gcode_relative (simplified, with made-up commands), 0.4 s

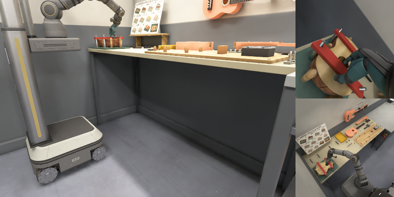R 537 131 898, -1 0 -100, -7 100 0, 24, tips 13 14 105, 12 65 105, 6 36 61. Base. Camera -229 -1298 877, 59 74 -32, 78 -63 -1

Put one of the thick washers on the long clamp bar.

G91 G1 X0.2 Y0.3 Z36.5 A0.0 B0.0 C0.0 S24.9
